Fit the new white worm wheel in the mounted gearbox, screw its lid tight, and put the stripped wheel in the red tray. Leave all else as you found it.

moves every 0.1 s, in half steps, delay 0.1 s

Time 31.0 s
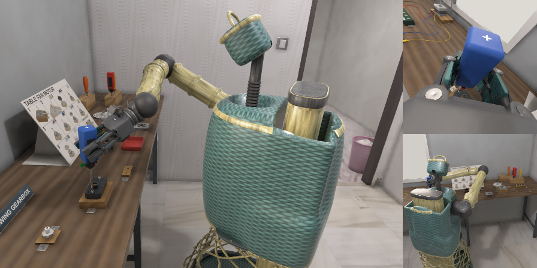C523 R421598443435546439432500573041e461559597

hold
hold
hold
hold
hold
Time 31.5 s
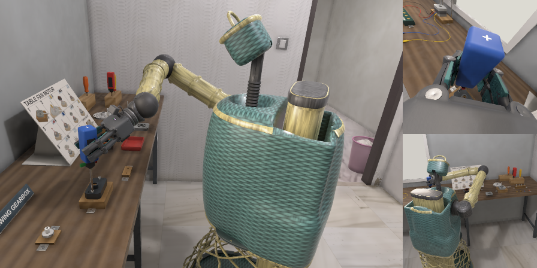C523 R421598443435546439431500573041e461559597

R499514497
hold
hold
hold
hold
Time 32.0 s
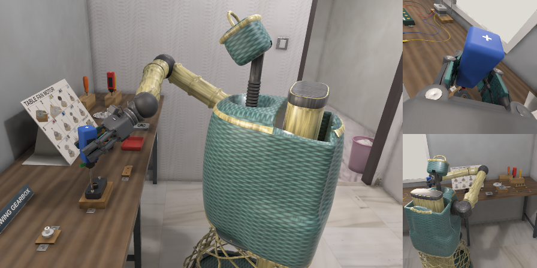C523 R421598443435546439431500573041e461559597

hold
hold
hold
hold
R501492498
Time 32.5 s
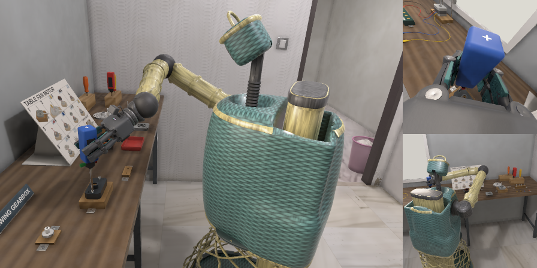C523 R421598443435546439431500573041e461559597

R499468502
R497444516500500500500
R494436538499502502500
R482454568500504500500
R473474590500504500500
